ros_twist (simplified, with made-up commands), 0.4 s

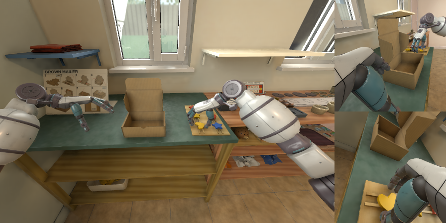R 776 -215 30, 4 0 -100, 39 92 2, 59, tips 22 18 153, 30 97 154, 6 98 154. L 754 311 103, -17 -52 -84, -64 70 -31, 116, tips 21 10 153, 30 -126 155, 6 -126 154. Base. Head -3 33. Camera 269 -5 444, 84 -4 -54, -5 -100 0

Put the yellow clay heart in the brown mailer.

right_twist: {linear: {x: 0.012, y: 0.010, z: -0.001}, angular: {x: 0.00, y: 0.00, z: -0.05}}
right_gripper: {position: 0.055}
right_thumb: {thumb_x: 0.000, thumb_y: 0.007, thumb_z: 0.000}
right_index: {index_x: 0.000, index_y: -0.005, index_z: 0.000}
right_middle: {middle_x: 0.000, middle_y: -0.005, middle_z: 0.000}
left_twist: {linear: {x: 0.000, y: 0.000, z: 0.000}, angular: {x: 0.00, y: 0.00, z: 0.00}}
left_gripper: {position: 0.116}
left_thumb: {thumb_x: 0.000, thumb_y: 0.000, thumb_z: 0.000}
left_index: {index_x: 0.000, index_y: 0.000, index_z: 0.000}
left_middle: {middle_x: 0.000, middle_y: 0.000, middle_z: 0.000}
cmd_vel: {linear: {x: 0.000, y: 0.000}, angular: {z: 0.000}}
head: {pan: 0.00, tilt: 0.00}
